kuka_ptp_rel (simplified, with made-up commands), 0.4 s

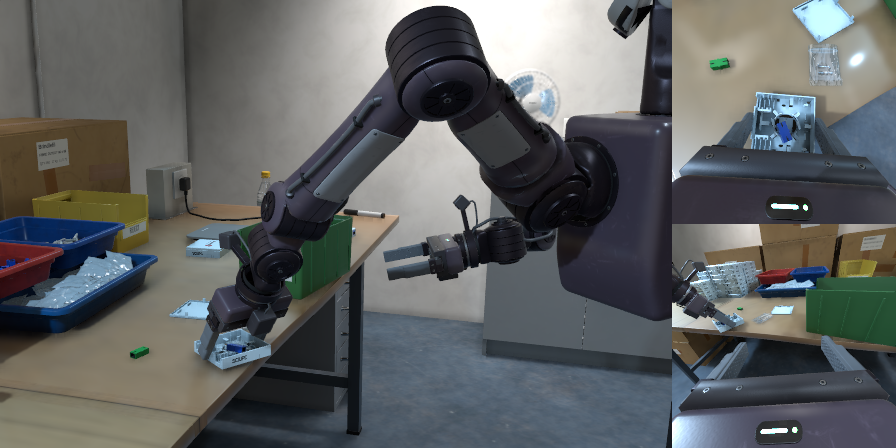R joints 88 13 -118 114 20 -41 -97, 409 230 93, 49 84 -22, 86 -51 0, 106. L joints 31 129 -70 120 -13 4 -71, 358 559 23, 56 10 -82, 17 -99 0, 85. Torso joints 527. Camera -578 909 428, 85 -48 -21, -49 -87 1

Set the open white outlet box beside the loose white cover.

R: PTP_REL {A1 -0.01, A2 -0.01, A3 0.01, A4 -0.05, A5 -0.04, A6 0.03, A7 0.04}
L: PTP_REL {A1 -1.08, A2 -0.14, A3 5.29, A4 0.37, A5 -2.93, A6 2.68, A7 -1.44}
L: GRIP(77.0)
